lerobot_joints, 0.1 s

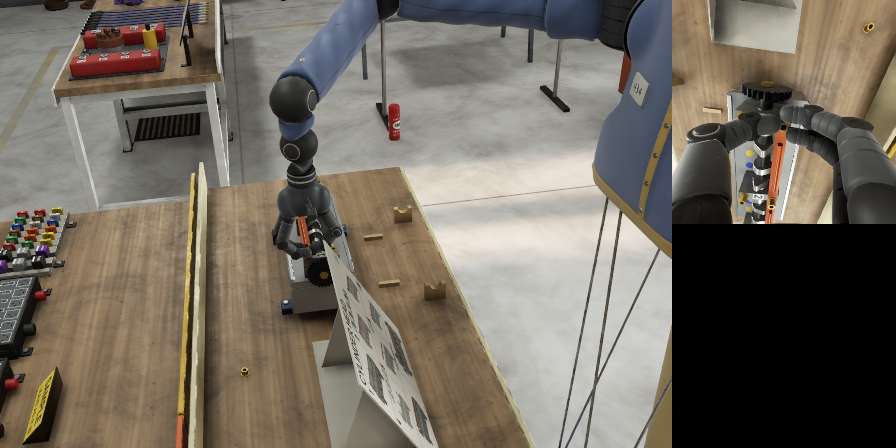R joints 90 43 -104 102 -77 -3 147, 751 -260 176, 0 -1 -100, 100 4 0, 1, tips 0 -15 160, 15 4 157, -15 13 161. Torso joints 856. Base. Camera 873 1090 1081, -12 -84 -52, -98 17 -5
{"j1.pos": 90.4, "j2.pos": 43.1, "j3.pos": -103.6, "j4.pos": 102.0, "j5.pos": -77.3, "j6.pos": -3.0, "j7.pos": 146.5, "grip.pos": 1, "thumb_x.pos": 0.0, "thumb_y.pos": -14.7, "thumb_z.pos": 159.6, "index_x.pos": 15.2, "index_y.pos": 4.5, "index_z.pos": 157.1, "middle_x.pos": -15.2, "middle_y.pos": 13.4, "middle_z.pos": 160.6, "t1.pos": 855.8, "forward.pos": 0.0, "left.pos": 0.0, "turn_left.pos": 0.0}

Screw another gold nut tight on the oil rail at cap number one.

{"j1.pos": 92.2, "j2.pos": 43.0, "j3.pos": -106.8, "j4.pos": 102.8, "j5.pos": -75.0, "j6.pos": -2.4, "j7.pos": 123.3, "grip.pos": 6, "thumb_x.pos": 0.0, "thumb_y.pos": -18.7, "thumb_z.pos": 159.6, "index_x.pos": 15.2, "index_y.pos": 9.5, "index_z.pos": 157.1, "middle_x.pos": -15.2, "middle_y.pos": 18.3, "middle_z.pos": 160.6, "t1.pos": 859.8, "forward.pos": 0.0, "left.pos": 0.1, "turn_left.pos": 0.0}
